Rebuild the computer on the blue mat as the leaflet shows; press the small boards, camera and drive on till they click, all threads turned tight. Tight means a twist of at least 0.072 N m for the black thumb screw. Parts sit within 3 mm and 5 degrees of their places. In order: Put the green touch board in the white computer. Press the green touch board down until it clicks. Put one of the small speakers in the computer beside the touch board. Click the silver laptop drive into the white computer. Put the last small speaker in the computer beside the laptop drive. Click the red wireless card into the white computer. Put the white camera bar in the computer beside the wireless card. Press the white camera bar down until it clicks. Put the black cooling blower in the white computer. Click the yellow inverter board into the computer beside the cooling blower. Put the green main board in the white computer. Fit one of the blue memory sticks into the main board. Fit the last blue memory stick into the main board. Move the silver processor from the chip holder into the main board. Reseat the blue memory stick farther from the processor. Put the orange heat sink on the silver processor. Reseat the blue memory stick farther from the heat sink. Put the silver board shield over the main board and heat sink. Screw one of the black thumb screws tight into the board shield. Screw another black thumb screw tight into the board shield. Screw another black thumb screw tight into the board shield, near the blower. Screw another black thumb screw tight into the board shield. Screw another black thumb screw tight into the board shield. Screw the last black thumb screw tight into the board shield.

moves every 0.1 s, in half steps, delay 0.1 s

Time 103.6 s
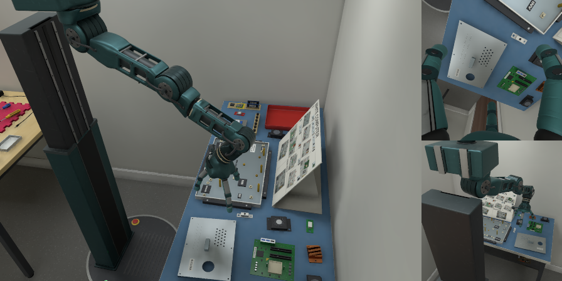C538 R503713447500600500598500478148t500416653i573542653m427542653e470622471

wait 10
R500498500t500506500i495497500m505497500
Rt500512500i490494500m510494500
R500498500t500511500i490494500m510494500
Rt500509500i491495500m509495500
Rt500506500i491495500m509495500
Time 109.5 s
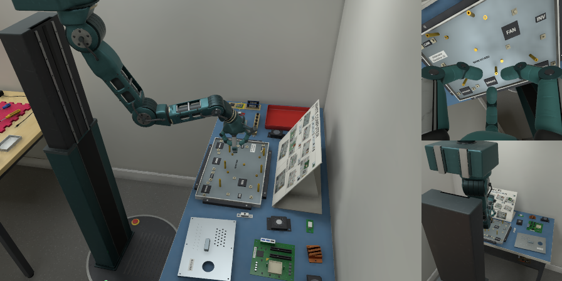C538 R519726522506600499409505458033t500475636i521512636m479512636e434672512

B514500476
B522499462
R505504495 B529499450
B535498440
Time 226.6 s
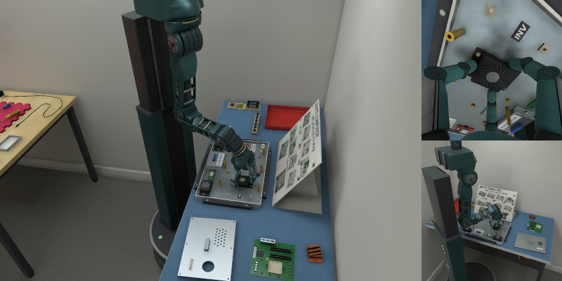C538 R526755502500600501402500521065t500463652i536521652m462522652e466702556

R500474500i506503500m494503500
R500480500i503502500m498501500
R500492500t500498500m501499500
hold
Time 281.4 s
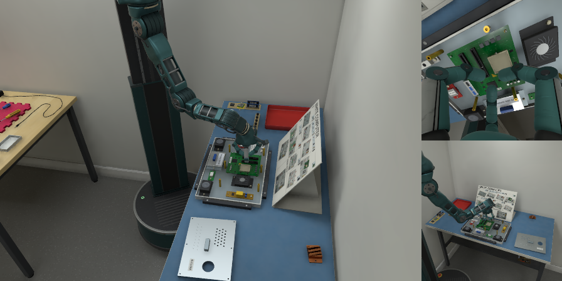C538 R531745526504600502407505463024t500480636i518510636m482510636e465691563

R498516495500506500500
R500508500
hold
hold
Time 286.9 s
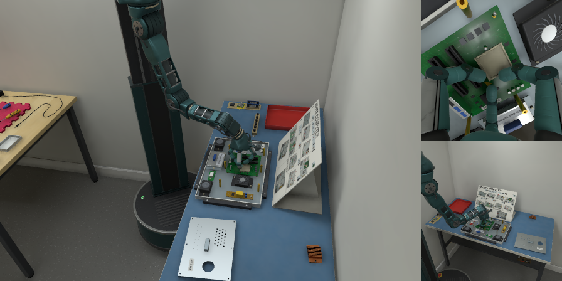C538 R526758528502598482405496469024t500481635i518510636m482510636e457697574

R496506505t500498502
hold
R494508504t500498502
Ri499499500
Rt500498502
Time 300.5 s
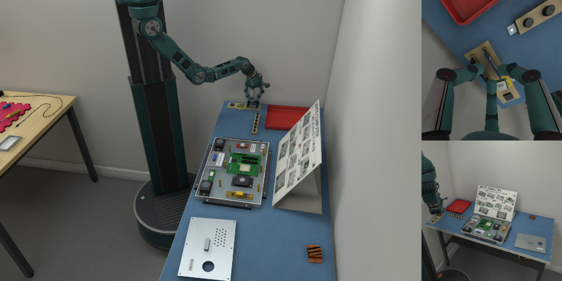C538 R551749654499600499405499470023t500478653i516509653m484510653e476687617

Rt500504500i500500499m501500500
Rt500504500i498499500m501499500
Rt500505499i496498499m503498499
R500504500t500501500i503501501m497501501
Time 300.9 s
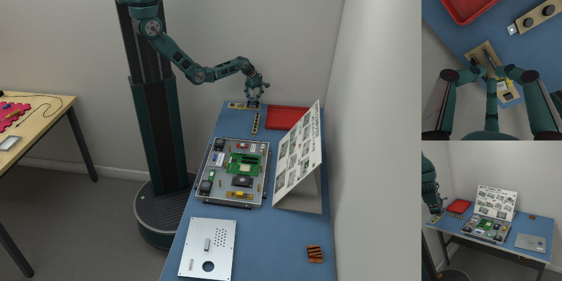C538 R551749654499600499405499470016t500481652i513507651m487507651e476687617

R500512500503498499500
R498520499t500499501i505503502
R499524497
R501522498t500502501i498499501m502499501
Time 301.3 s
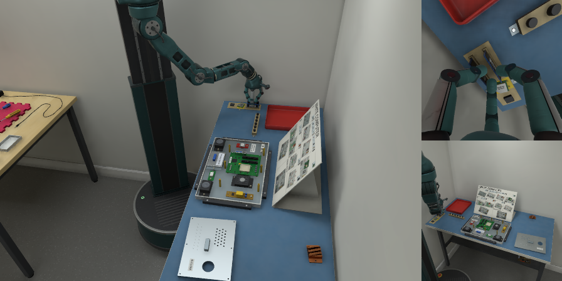C538 R551752654500600501405500469019t500482652i515509652m485509652e476687617

R500516500t500504500i496498500m504498500
R500510500t500505500i495497500
R500506500t500505500i495497500m505497500
R500502500t500505500i495497500m504498500
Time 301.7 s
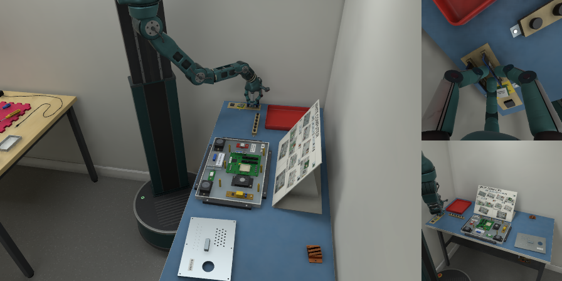C538 R551755653500600500405500469011t500486652i512507653m488507652e476687617

Rt500505500i495497500m504498500
Rt500500499i500500499m505497500
Rt500499500m506497500
Rt500502499i496498498m502499499
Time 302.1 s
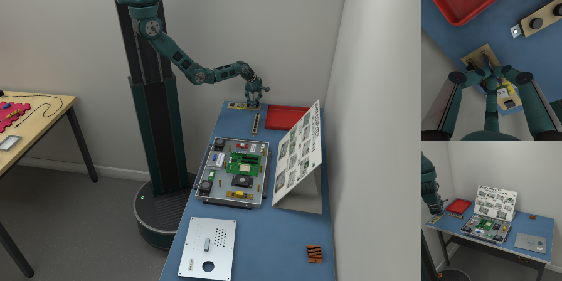C538 R551755653500600501405500469006t500489653i511506654m491505654e477687617

Rt500515493i479488488m517490487
Rt500526484i466480474m530483473
Rt500531477i460477461m536479462
Rt500528479i460477461m535480464
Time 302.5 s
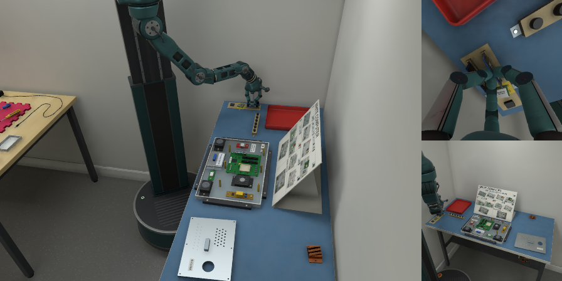C538 R551755653500600500405500469000t500494651i509505653m494503652e477687617

R500494500
R500480500500502500500
R500468496500508500500
R499466487500520500500
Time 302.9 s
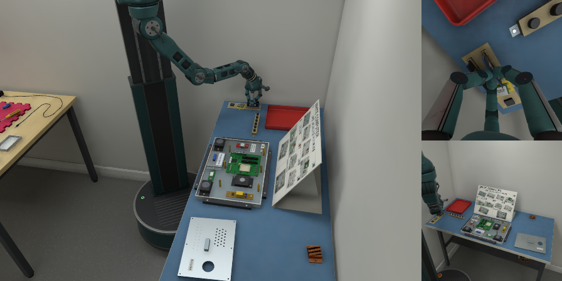C538 R551752653500600501405500470000t500494650i509505653m494503651e476687617

R500472474500536500500
R502478464500554500500
R503480456500568500500
R503482451499576502500
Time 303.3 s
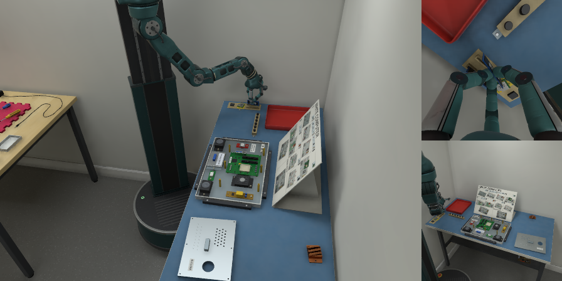C538 R551747648500600501400500499000t500494650i509505653m494503651e475688616

R502482447497580501500
R504482448497582501500
R505484446498582499500
R505486446500582500500
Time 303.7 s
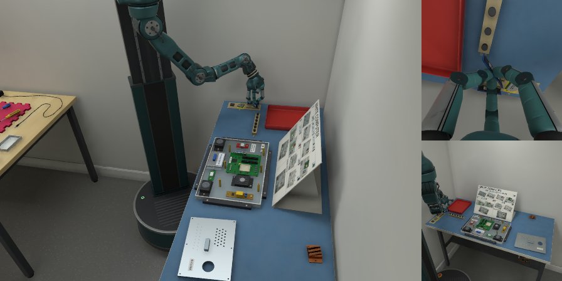C538 R552743637500600501415500553000t500494650i509505653m494503651e477687616

R505486446499582502500
R506488448499582502500
R509490447499582502500
R509494447500580500500
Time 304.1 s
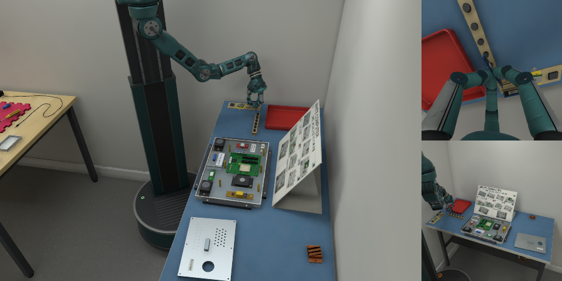C538 R553741626501600501459500591000t500494650i509505653m494503651e483683616

R513494443501582498500
R518498440502582494500
R524502436503580493500
R524506436506580490500
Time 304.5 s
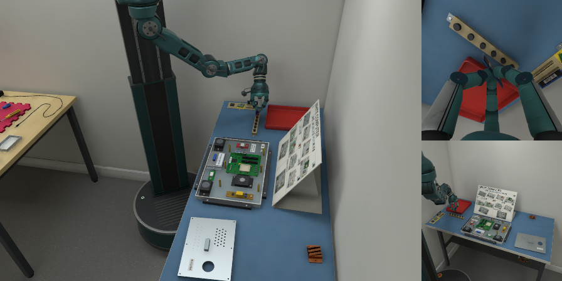C538 R556740614504600501516498599000t500494650i509505653m494503651e493676613

R523510438510580487500
R518516445511580485500
R513520453512580488500
R506524459511580489500
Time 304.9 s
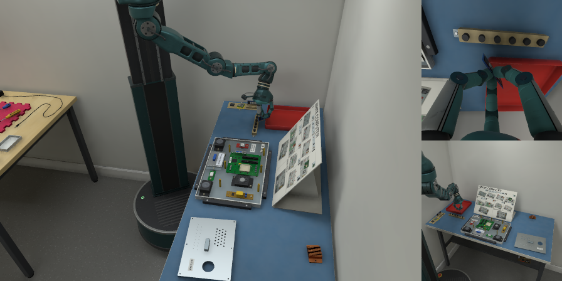C538 R561743602514599503566489575000t500494650i509505653m494503651e500669605

R501524461512580492500
R495524461511580494500
R492520458510580496500
R489516454509582499500
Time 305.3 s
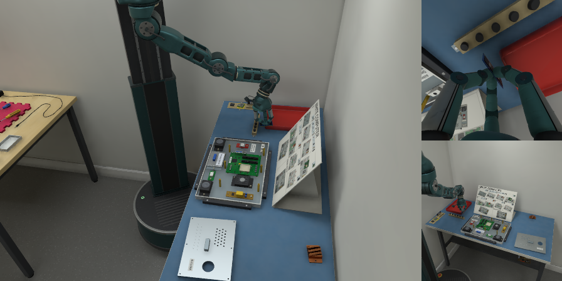C538 R561748594521598500594480526000t500494650i509505653m494503651e503666597

R485510453508582501500
R484502450508582501500
R483498447509580504500
R484490446509580504500
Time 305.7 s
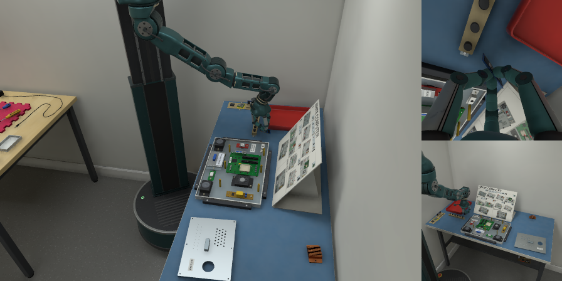C538 R558750584519598494593481468000t500494650i509505653m494503651e501669588

R482486445511580505500
R478484443511582505500
R476484443512582507500
R473486445512580507500
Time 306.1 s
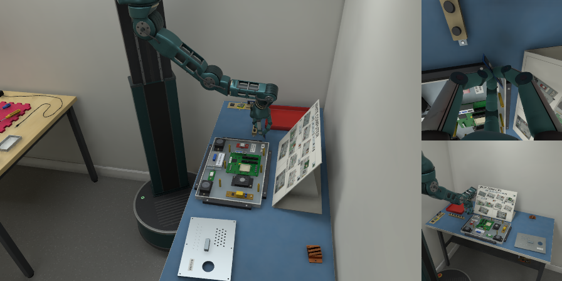C538 R554747573511599493561488422000t500494650i509505653m494503651e496674579

R471486445512580507500
R469488448510580506500
R471488449510580506500
R472490452507582505500
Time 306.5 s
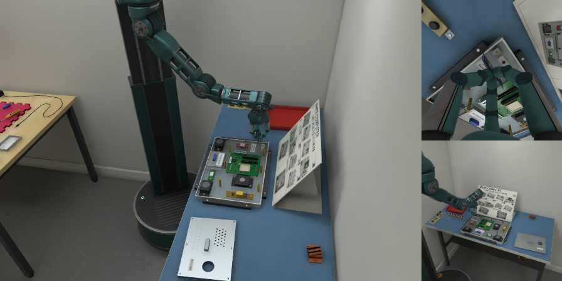C538 R548744562503600498509497400000t500494650i509505653m494503651e488680572

R474490453503582503500
R477492456501582503500
R479494457500582500500
R482500456498582499500
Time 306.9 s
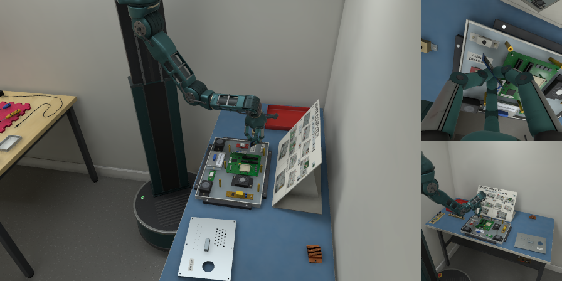C538 R543742553500600500453500412000t500494650i509505653m494503651e478686569

R482506456496578498500
R483512458496572498500
R484516465496564498500
R487522473496550498500
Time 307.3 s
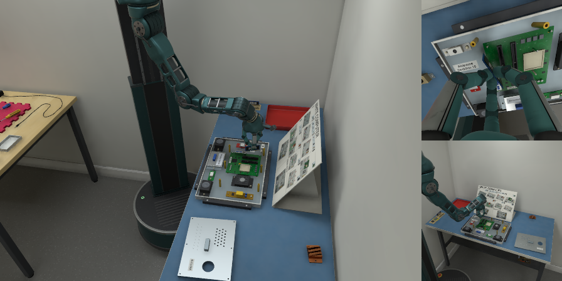C538 R539744544500600498414499449000t500494650i509505653m494503651e469692571

R489524480496536498500
R494520489497520501500
R497512497
R500506500498500499500
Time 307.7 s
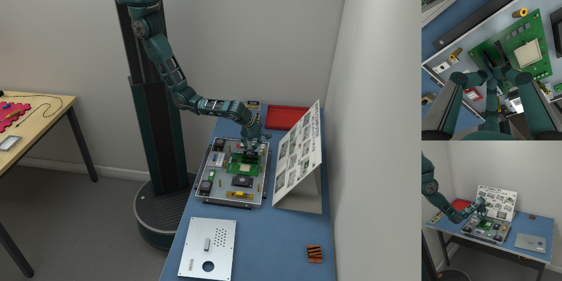C538 R537748540499600496405498470000t500494650i509505653m494503651e465694572

hold
hold
hold
R500500500500502494500
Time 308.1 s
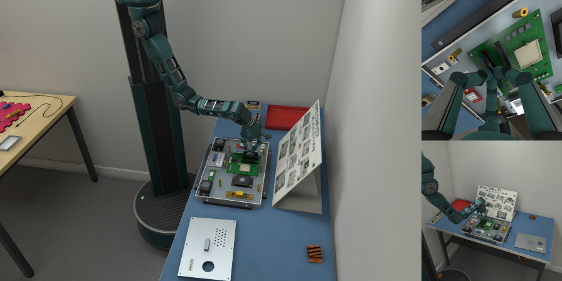C538 R537748540500600496405499469000t500494650i509505653m494503651e465694573

R498502499499504487500
R496504500
R497506501500502496500
R497506501
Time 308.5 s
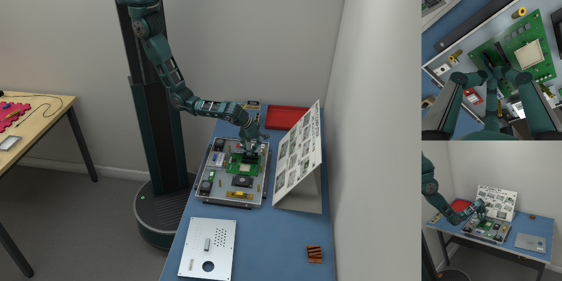C538 R537749540506600495404504471000t500494650i509505653m494503651e462696574

R496506500
R499504502500500504500
R502504501502500510500
R504506500502500510500
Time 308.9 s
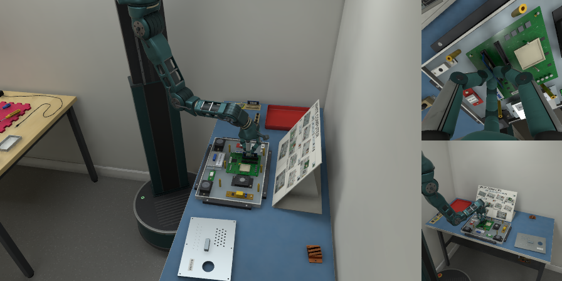C538 R537750540504600495404503472000t500494650i509505653m494503651e461696574

R504508500503500508500
R503506499
hold
hold
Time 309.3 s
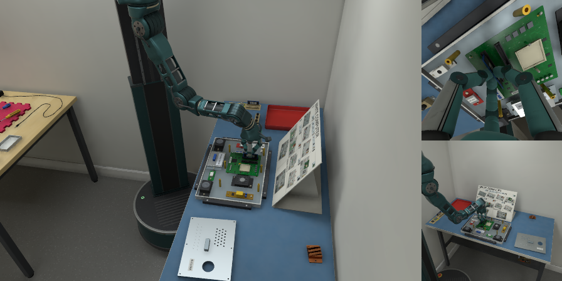C538 R537751540500600497404499471000t500494650i509505653m495503651e465694573

R500502500t500524482i464479466m532482469
R500500500t500512492i477487483m518489485
Rt500497500i496498496m500500498
Rt500491502i504502500m493504501
Rt500491503m493504502
R500498500t500491503i503502500m493504502
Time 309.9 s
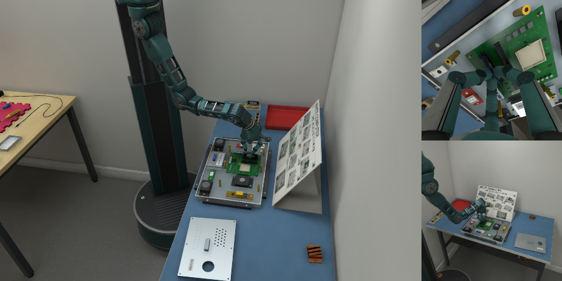C538 R537751540500600497404499471004t500491651i511506652m493504651e465694573

R500492500t500497501
R500484500t500500499i501500500m499501500
R500476500t500502499
R500474500i499500500
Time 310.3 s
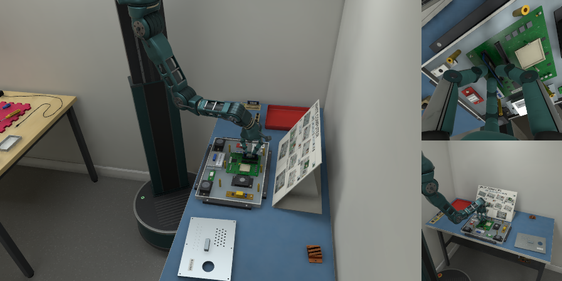C538 R537749540500600497404499472016t500484653i514508652m486508653e465694573

R500482500
hold
hold
hold
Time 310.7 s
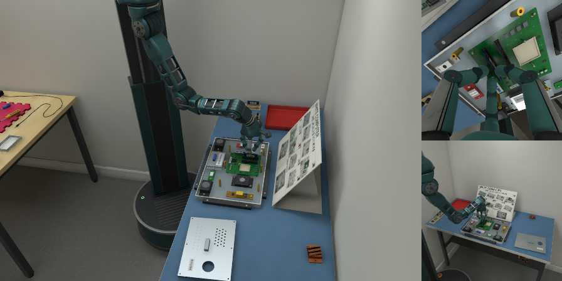C538 R537746540500600497404499472014t500485652i513508652m486508653e465694573

R505492509500484500500t500497500i502501500m498501500
R508484516502468501500
R513484527502452501500
R514490534503440503500
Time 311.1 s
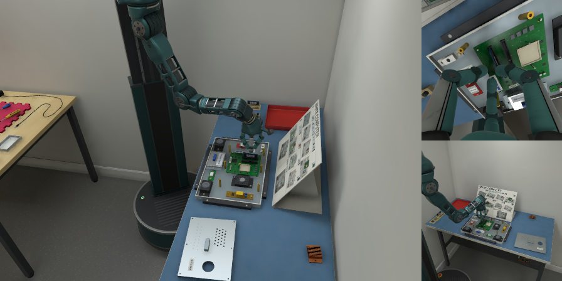C538 R538744542500600498409499458018t500483652i514508652m485509653e466693572

R518494540504430502500
R519498543504424502500
R520500545502422501500
R521498548502420501500
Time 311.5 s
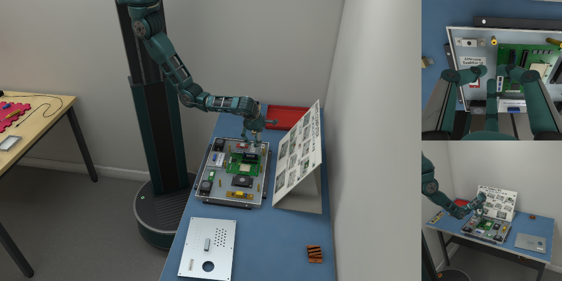C538 R542743551500600499441499419019t500482652i515509652m485509653e473689570

R523500549503420499500
R523504549501420498500
R525508549499420497500
R526510552497420497500
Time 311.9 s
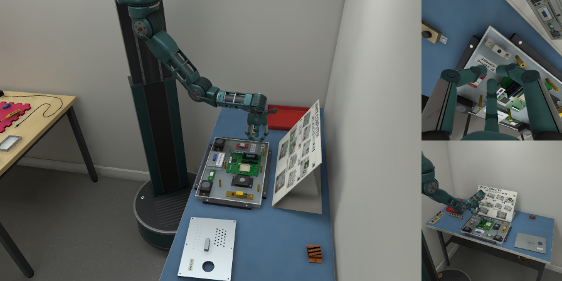C538 R547743561501600499494499400019t500482652i515509652m485509653e483683570

R528514553496422494500
R527516555496420494500
R523516555494420493500
R518516555492420492500
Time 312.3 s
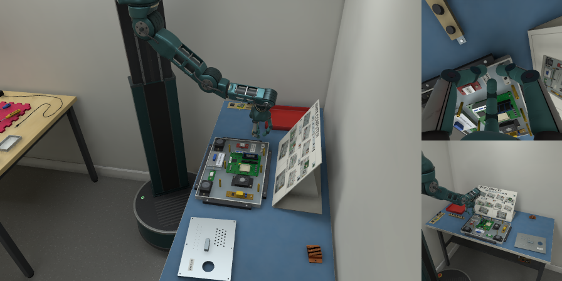C538 R552746572505600498549496413019t500482652i515509652m485509653e494674574

R515516554493422491500
R511512552493422491500
R509508551492422492500
R507504551492420494500
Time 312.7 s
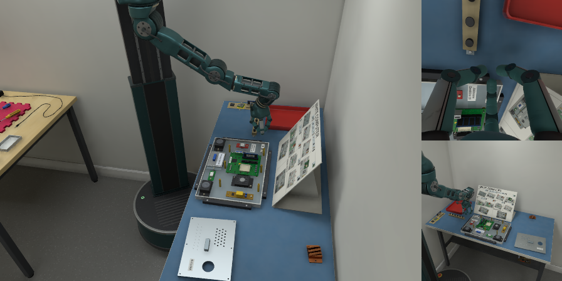C538 R555750583513599498587488452019t500482652i515509652m485509653e501668583

R505500550491420496500
R503498551492420499500
R500494552490422502500
R500490552492422503500
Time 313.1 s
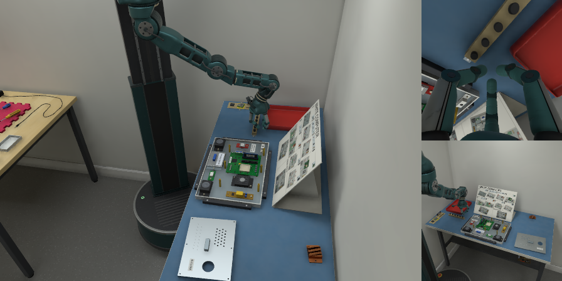C538 R556749593516599500598484508019t500482652i515509652m485509653e502668592

R500490552491422505500
R499490554492420508500
R499486556492420508500
R495484554492422508500
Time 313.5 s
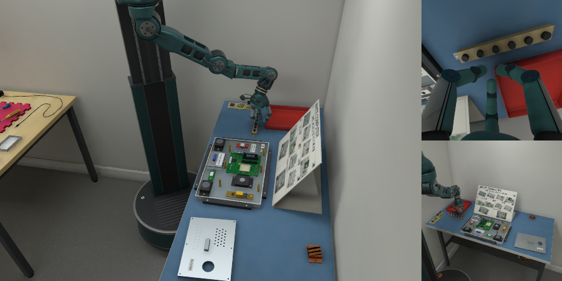C538 R556747604510599502579490560019t500482652i515509652m485509653e503666603

R492484557492422508500
R489482558494420510500
R489482558494420508500
R487484557495420507500
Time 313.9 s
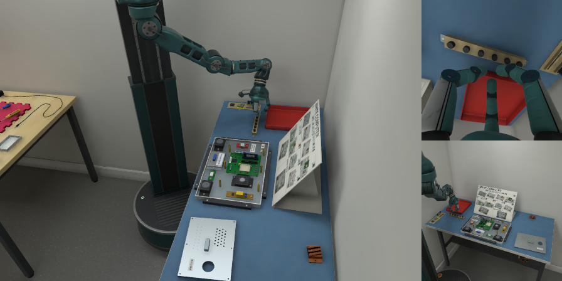C538 R554744615503600502535498594019t500482652i515509652m485509653e498670612

R489488558498420504500
R492492555499420502500
R493496553500420500500
R496498552501422498500
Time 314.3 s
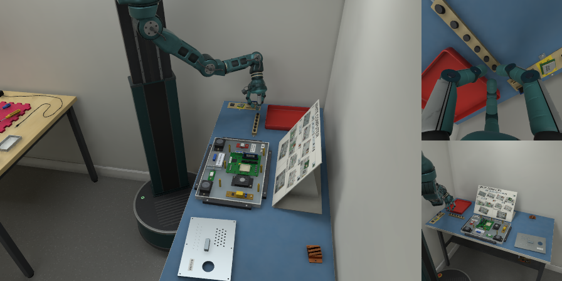C538 R552741627500600500479500598019t500482652i515509652m485509653e490677617

R496502552503422499500
R496504550503420499500
R496506550503420499500
R498506551503420497500
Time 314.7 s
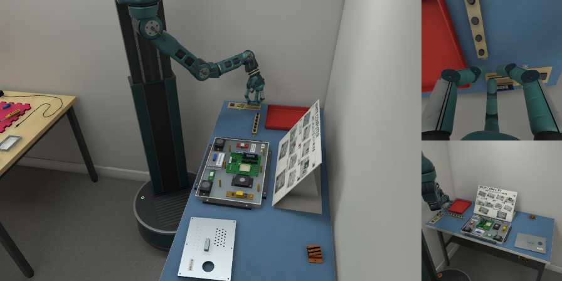C538 R552742638500600501430499571019t500482652i515509652m485509653e482683619

R500506552504420495500
R499508554506420496500
R500508556507422494500
R501510555507424494500
